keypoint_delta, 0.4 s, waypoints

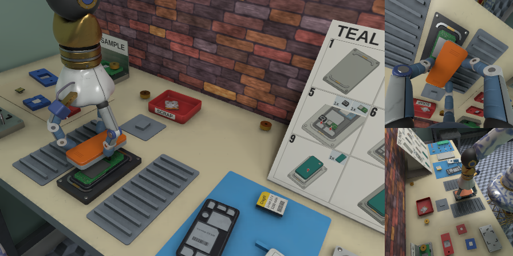R -154 355 461, 1 100 -1, -80 1 60, 60, tips 0 -40 147, 31 19 146, -32 19 146. Base. Camera 407, 4 57 82, 100 -7 0

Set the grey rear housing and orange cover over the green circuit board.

R507505479491499509513500486t500506499i499495499m501496499 B500500500
